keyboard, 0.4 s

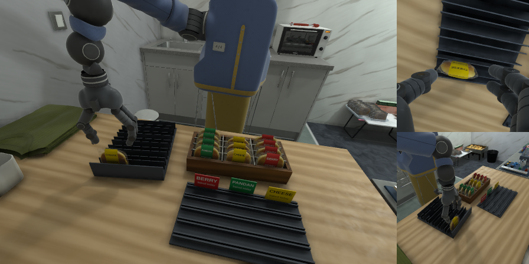R -256 363 468, 1 100 1, 100 -2 9, 86, tips 0 -55 177, 15 53 178, -15 54 178. Base. Camera 503, 3 57 82, 100 -5 0

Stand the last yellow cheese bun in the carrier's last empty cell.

> a6 f7 s2
